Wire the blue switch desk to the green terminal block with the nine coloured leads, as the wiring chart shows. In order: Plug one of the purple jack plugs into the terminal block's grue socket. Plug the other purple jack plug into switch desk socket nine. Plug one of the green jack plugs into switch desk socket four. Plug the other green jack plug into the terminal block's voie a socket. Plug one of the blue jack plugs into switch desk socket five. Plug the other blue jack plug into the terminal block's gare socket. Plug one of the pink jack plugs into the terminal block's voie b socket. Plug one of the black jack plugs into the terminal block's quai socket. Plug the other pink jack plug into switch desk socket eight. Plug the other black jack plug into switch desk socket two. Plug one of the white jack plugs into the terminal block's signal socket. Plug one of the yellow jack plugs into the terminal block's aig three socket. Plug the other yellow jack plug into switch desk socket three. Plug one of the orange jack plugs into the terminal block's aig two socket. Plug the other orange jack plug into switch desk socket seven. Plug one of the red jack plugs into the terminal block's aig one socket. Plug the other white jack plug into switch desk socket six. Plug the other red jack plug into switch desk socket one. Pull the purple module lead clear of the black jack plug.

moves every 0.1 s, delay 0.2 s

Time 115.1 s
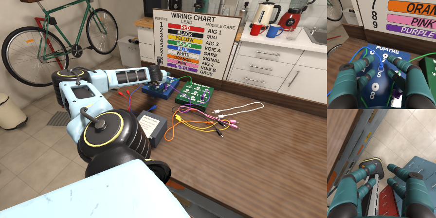C543 R608581199500600500518500402024t519480631i519520631m481520631r481480631e577540130 L496608432512557581599500485027t518520631i519477631m481479631r481522631e435559336 E566544

L493480474483458497500i500503500e530495525
L492484476482455496500e535494527
L491488477482454494500
L490490476484453492500
L489493476485453489500
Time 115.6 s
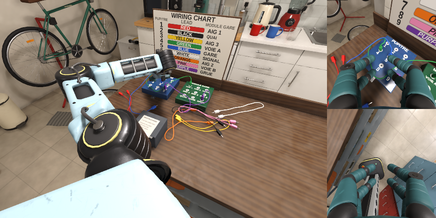C543 R608581199500600500519500402024t519480631i519520631m481520631r481480631e577540130 L492599419478572566594498533025t518520631i519479631m481480631r481521631e440557340 E566544

L489496475487453487500
L489498475488454486500
L489500474490454485500
L489502473493454483500
L489504472495453482500e489510493
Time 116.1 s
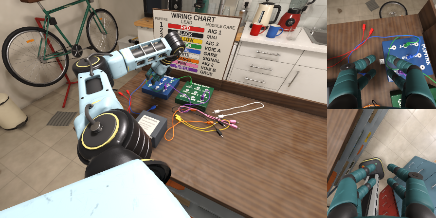C543 R607581199500600500518500402024t519480631i519520631m481520631r481480631e577540130 L487597408460588527553499585024t518520631i519480631m481480631r481520631e449554346 E566544

L490508472498453482500e481512488
L491513471499454482500e475507484
L492519472502454482500e469502479
L493522474504455482500
L495526478506459484500
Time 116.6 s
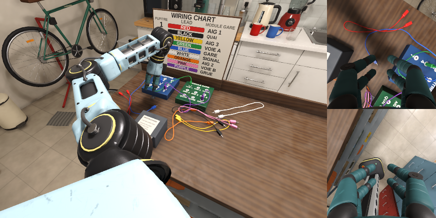C543 R607581199500600500518500402024t519480631i519520631m481520631r481480631e577540130 L483600396476597499489498599024t518520631i519480631m481480631r481520631e444557343 E566544

L498528483506465487500
L499529488504475491500
L500527493
L499519496501494497500
L499511498
